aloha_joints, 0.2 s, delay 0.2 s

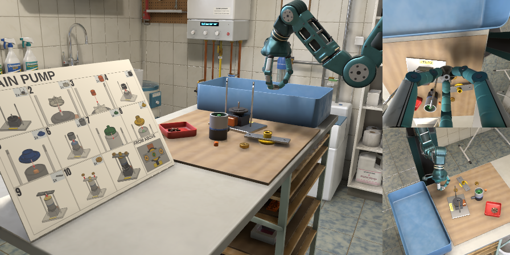R joints -18 17 118 -24 -101 -153, 473 80 162, 0 0 -100, -93 36 0, 26, tips 0 -18 153, 19 11 154, -19 11 154. Torso joints 811. Base. Camera -196 1160 371, 67 -68 -29, -71 -70 2
[-0.313, 0.303, 2.064, -0.425, -1.770, -2.673, 0.17, 0.000, -0.018, 0.153, 0.019, 0.011, 0.154, -0.019, 0.011, 0.154, 0.811, 0.000, 0.000, 0.000]

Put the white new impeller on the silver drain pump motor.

[-0.426, 0.540, 1.695, -0.523, -1.724, -2.482, 0.07, 0.000, -0.006, 0.147, 0.002, 0.001, 0.144, -0.003, 0.001, 0.145, 0.811, 0.000, 0.000, 0.000]
